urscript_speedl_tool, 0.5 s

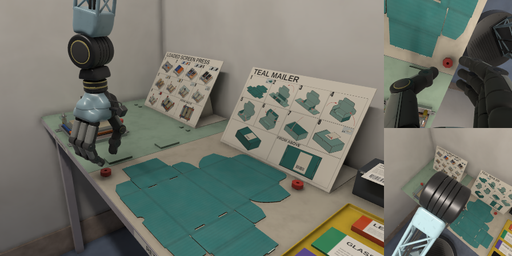R -247 357 721, 0 100 0, -59 0 -81, 42, tips 0 -34 176, 30 32 178, 0 32 178, -30 32 178. Base. Camera 435, 0 37 93, 100 -1 0

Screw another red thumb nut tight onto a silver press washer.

speedl(in_tool([0.001, 0.000, 0.018, 0.00, 0.00, 0.00]), a=5)
rq_move(184)
set_thumb([0.000, 0.000, 0.000])
set_index([0.000, 0.000, 0.000])
set_middle([0.000, 0.000, 0.000])
set_ring([0.000, 0.000, 0.000])
set_base([0.000, 0.000, 0.000])
